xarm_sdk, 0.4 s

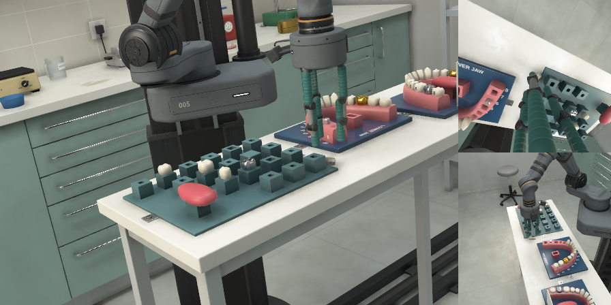R 402 225 28, 0 -1 -100, 100 10 0, 43. Base. Camera 1458 -62 390, -94 9 -32, 14 98 -14
arm.set_servo_cartesian([401.7, 225.0, 27.6, -179.9, 0.6, 95.6])
arm.set_gripper_position(288)
base.move(0.0, 0.0, 0.0)

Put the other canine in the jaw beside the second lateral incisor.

arm.set_servo_cartesian([381.5, 222.2, 15.8, -180.0, 0.6, 96.3])
arm.set_gripper_position(113)
